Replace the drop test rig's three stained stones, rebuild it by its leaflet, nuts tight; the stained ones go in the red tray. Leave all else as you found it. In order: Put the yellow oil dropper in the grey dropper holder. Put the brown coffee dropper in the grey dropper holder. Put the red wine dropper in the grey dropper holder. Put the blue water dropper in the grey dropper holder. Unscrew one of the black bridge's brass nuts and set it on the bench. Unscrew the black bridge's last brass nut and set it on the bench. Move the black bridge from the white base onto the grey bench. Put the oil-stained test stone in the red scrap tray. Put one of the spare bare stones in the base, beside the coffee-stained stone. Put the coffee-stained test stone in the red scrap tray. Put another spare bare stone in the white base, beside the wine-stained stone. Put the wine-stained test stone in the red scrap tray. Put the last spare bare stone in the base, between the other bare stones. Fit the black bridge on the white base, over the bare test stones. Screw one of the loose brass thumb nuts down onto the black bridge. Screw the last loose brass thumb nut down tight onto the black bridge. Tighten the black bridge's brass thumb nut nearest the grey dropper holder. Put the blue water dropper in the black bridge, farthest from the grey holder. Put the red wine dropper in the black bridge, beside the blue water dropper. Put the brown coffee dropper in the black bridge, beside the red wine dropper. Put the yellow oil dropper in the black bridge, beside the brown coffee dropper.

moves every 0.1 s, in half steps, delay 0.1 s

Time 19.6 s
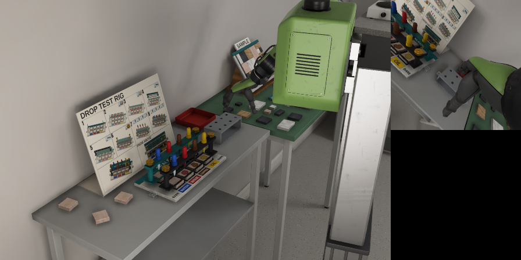C528 R544712678500600500406500535096t515488623i521606624m504606625r487607622e610606659

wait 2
Ri501500500r500489501
Ri502500500m501500500r500458494
Rm502500500r502437467
Rm502500500r503452448
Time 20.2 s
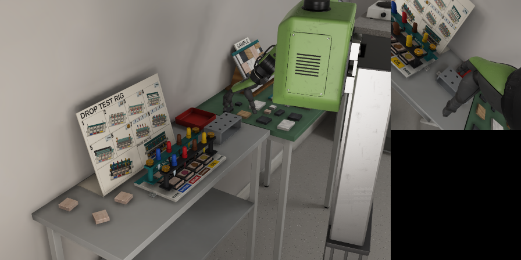C528 R544712678500600500406500535096t515488623i523605624m505606625r487574619e610606659

Ri501500500r502481459
Rr501497481
Rr500499493
Rt500501500i500499500m500499500r500500495
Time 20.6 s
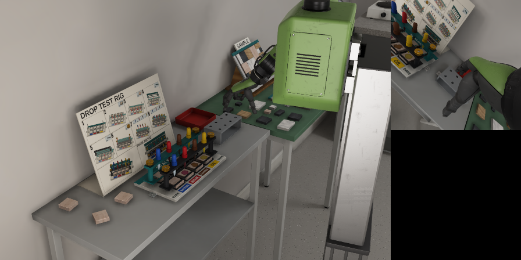C528 R544712678500600500406500535096t515488623i524605624m506606625r490540570e610606659

R498496500504496496500t500509501i500488501m500491500
R494492504513490491500t500511501i500485501m500488500
R488488503523492489500t500514501i500487500m500488500
R484486503529502492500t500512500i500489500m500488500
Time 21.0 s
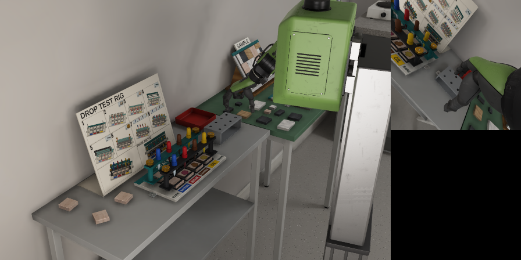C528 R543711679504600506405502531081t515498624i524592625m506596625r490540566e608604660

R482482501528512500500t500512500i500488500m500488500
R482480497525520509500t500513500i500488500m500488500
R480480491519526515500t500512500i500488500m500488500
R475484481513530517500t500510500i500488500m500488500
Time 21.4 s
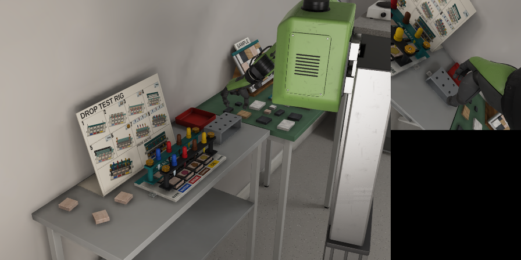C528 R539707680504597524409494541050t515514624i524577625m506581625r490540566e612608658

R468490470509530519500t500509500i500495500m500488500
R458496460503532516500t500509500i500495500m500495500
R449498449497532514500t500503500m500496500
R440500436489532511500i500499500m500499500
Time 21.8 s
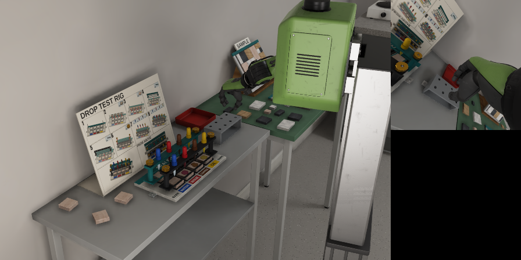C528 R532705673499596528421482559028t515525625i524568626m506569625r490540566e621631647

R434500426483530509500t501509498i499495499m500493498r500500499
R432500422480524505500t500501500i500499500m500499500r501500500
R435498418478518503500t501509498i500495499m500496499r500500499
R435496416476512501500t499498501i501502501m500502501r500500501
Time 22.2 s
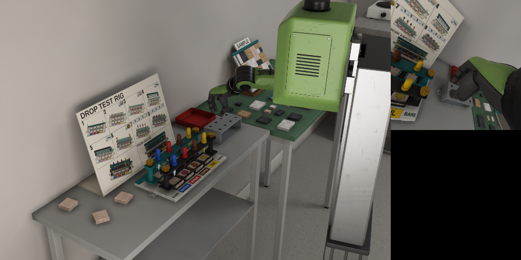C528 R519705658498599517435486575021t515529624i523564625m506565625r490540566e613660627

R442492423476506499500i500502500
R452490433480502497500
R469492454486500497500t500498500i500501500
R485498477
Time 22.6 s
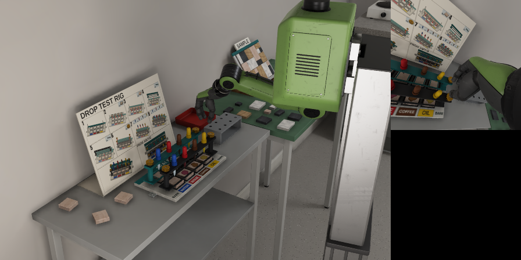C528 R508703643500600502439498579023t515528625i523566625m506566625r490540567e596674613

R498500494
hold
hold
hold
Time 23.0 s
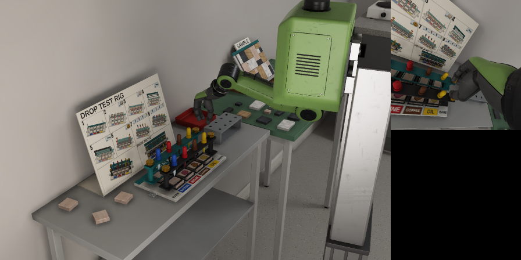C528 R508703641500600500438500579024t515527624i524566625m506566625r490540567e593676610

R500504498
R500524494500494500500
R503546490500488500500
R503558488500486500500
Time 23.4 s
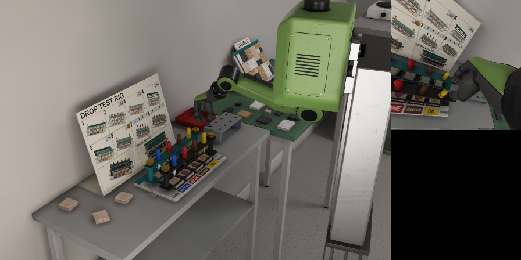C528 R507706640500600500436500577024t515527624i524566625m506566625r490540567e594676610

R502556492500488500500
R500552494500492500500
R500542498500494500500
R500526500
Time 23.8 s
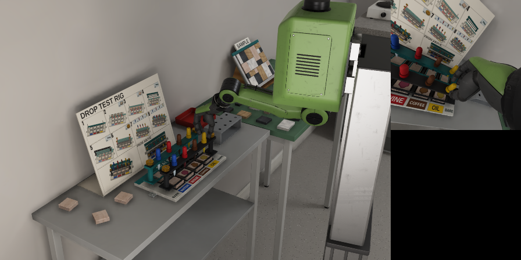C528 R508718639500600500431500572024t515527624i524566625m506566625r490540567e597677605

hold
hold
hold
Rt500505500i500495500m500495500
hold
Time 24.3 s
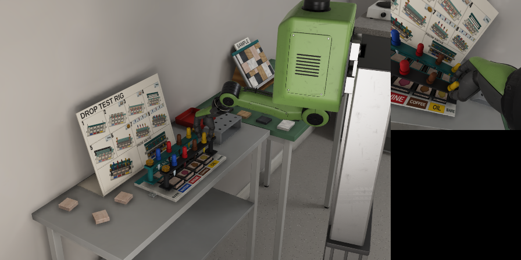C528 R508720639500600500430500571024t515527624i524566625m506566625r490540567e597677605

Rt500505500i500494500m500495500
Rt500504500i500494500m500495500
Rt500504500i500494500m500495500
Rt500499500i500499500m500494500
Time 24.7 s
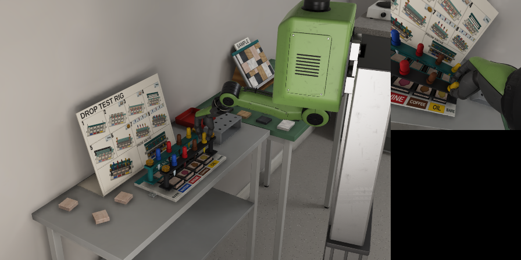C528 R508720639500600500430500571012t515533624i524559626m506560626r490540567e597677605

Rt500499500m500494500
Rm500497499
Rt501507499i499495499m500499499r500500499
Rt501512497i499493498m500498498r500500497
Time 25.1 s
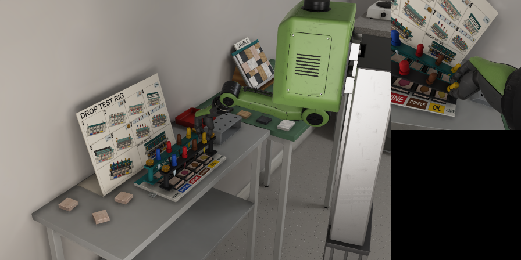C528 R508719639500600500430500571010t515532625i524559626m506554626r490540567e597677605

Rt501510497
Rr500500497
Rr500500497
Rr500500497
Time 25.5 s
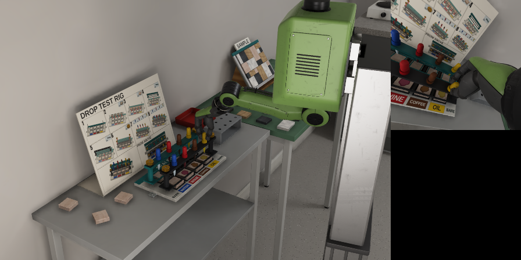C528 R508720639500600500430500571007t514534624i524557626m506555625r490540563e597677605

Rt502509498r500500497
R500484500i498493498m500497499r500500497
R498456500500506500500
R498432500500510500500t502510497m500497498r500501498
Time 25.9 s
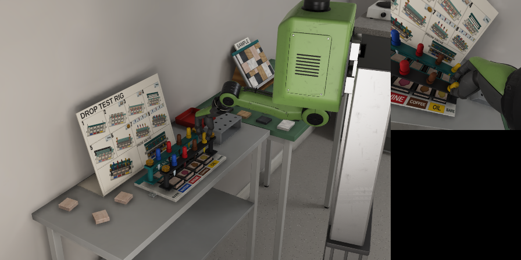C528 R508719639500600500430500572007t515534624i524557626m506555625r490540559e597677605

R498420500500512500500r500501498
R497424512500518500500
R498434532500526500500t502512496i498492497m499496498r500501499
R497450554500532500500
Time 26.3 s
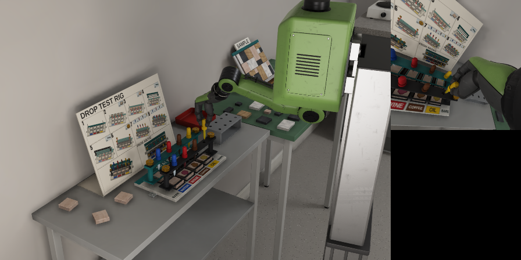C528 R508704640500600500437500578007t515534624i524558626m506555625r490541557e594676609

R498464564500536500500r500501499
R500474570500538500500r500501499
R500476570500538498500
R500476570500536498500
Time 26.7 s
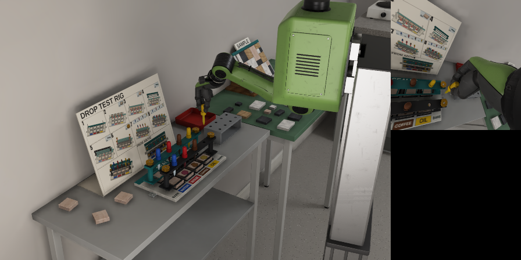C528 R507696652499600500458500591006t514535624i524558626m506555625r490543556e588673619

R500474572500536500500
R500474574502538500500
R502472576500538500500
R502474574500534500500
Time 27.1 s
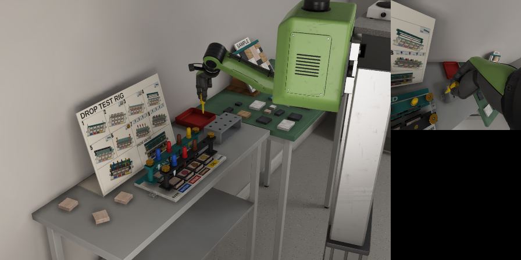C528 R507691666500600500483500599006t514535624i524558626m506555625r490543556e580668628

R502476568502530500500
R503482550502520500500i498491497m500497499
R503490524
R502496506500502500500
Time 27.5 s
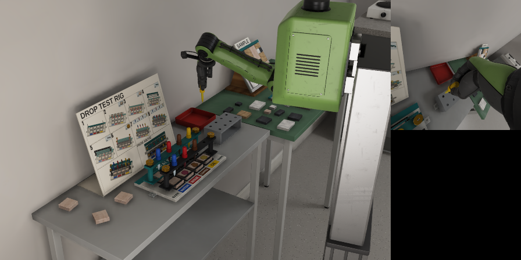C528 R507687680500600500504500600006t514535624i524558626m506555625r490543556e574663634

hold
hold
B496500501
B486500504
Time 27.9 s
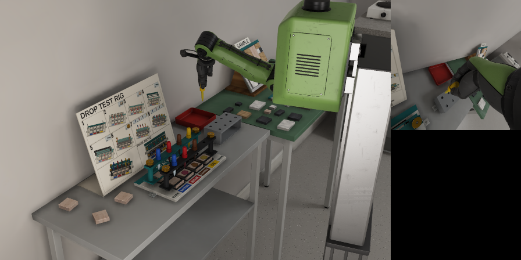C528 R507686680500600500505500600006t514535624i524558626m506555625r490543556e573662634

B471500508
B457500512
B446499515
B440499517
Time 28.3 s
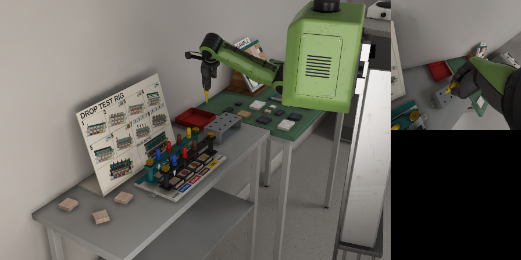C528 R513687676500600500503500600006t514535624i524558626m506555625r490543556e581662631

B438499517
B441499515
B449499515
B460499511
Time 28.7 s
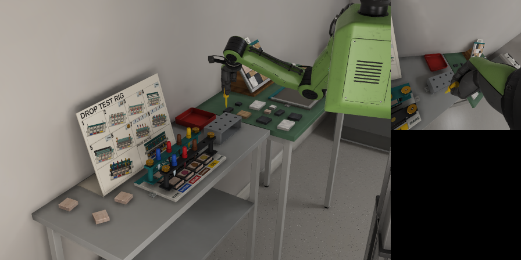C528 R531686664500600500498500600006t514535624i524558626m506555625r490543556e600662622

B475500506
hold
Rt503511497i498490496
hold
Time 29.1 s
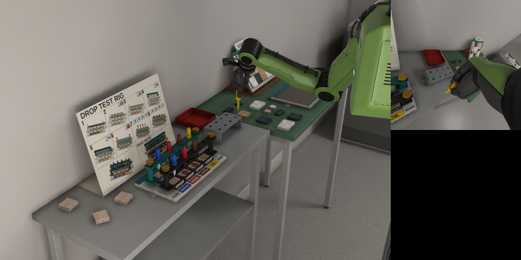C528 R540685658499600500496500600006t514535624i524558626m506555625r490543556e609662619

hold
Rm501498500
hold
hold
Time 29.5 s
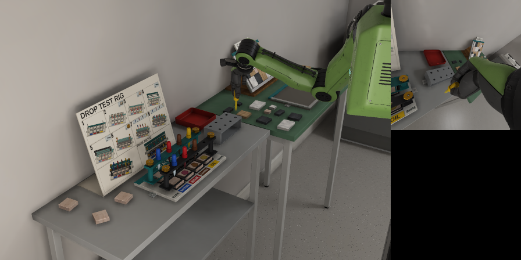C528 R538686659500600500496500600007t514534624i523557626m506554625r490543556e608662619

hold
hold
R500504500
R502512498e500514500
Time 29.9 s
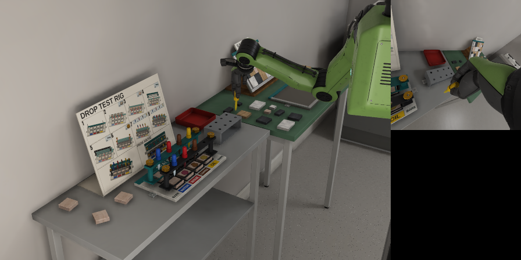C528 R538686659500600500496500600007t515534624i523557626m507555626r490543556e608662619

R502526498e500530500
R500540500e500542500
R498552502e502546498
R498554500e502546498
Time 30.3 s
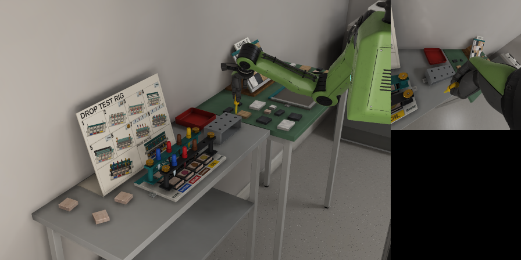C528 R538691659500600500496500600007t515534624i523557626m507555626r490543556e608667619

R500548498e500546498
R500542498e500544500
R500542500e500544500
R498544500e500544500
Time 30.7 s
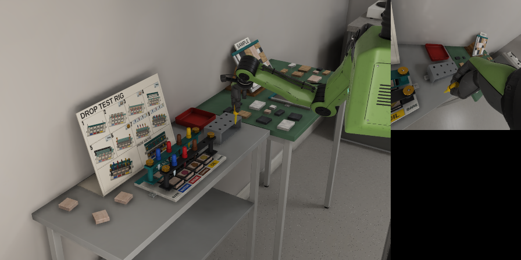C528 R538702659500600500496500600007t515534624i523557626m507555626r490543556e609677618

R498544500e500544500
R500544500e500544500
R500544500e500544500
R500546498e500546500
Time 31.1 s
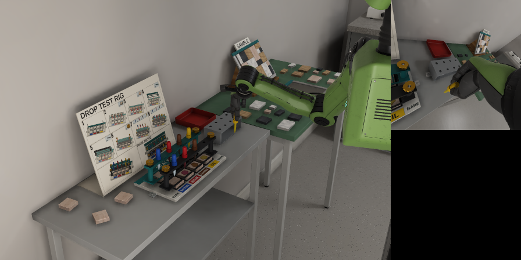C528 R538711659500600500496500600007t515534624i523557626m507555626r490543556e609686618

R500546498e500546500
R500544500e500544500
R500542500e500542500
R500534500e498540502
